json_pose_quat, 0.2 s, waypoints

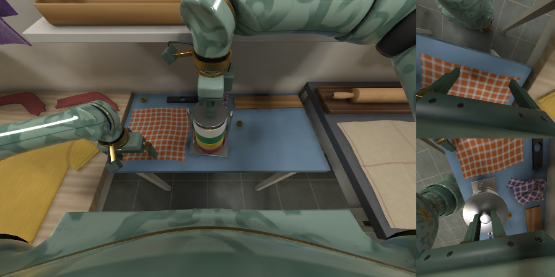R 412 -8 214, 0 1 -100, 100 -4 0, 23. L 345 249 45, -1 0 -100, -5 100 0, 110. Base. Camera 161 0 505, 48 0 -88, -1 -100 0
{"right": {"position": [0.412, -0.008, 0.214], "rotation": [0.002, -0.722, -0.692, -0.003], "gripper": 0.023}, "left": {"position": [0.345, 0.249, 0.045], "rotation": [0.003, 0.025, -1.000, -0.001], "gripper": 0.110}, "base": [0.000, 0.000, 0.000]}

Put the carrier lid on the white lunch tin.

{"right": {"position": [0.413, -0.007, 0.205], "rotation": [-0.003, -0.721, -0.693, -0.001], "gripper": 0.017}, "left": {"position": [0.345, 0.249, 0.046], "rotation": [-0.002, 0.022, -1.000, -0.002]}}
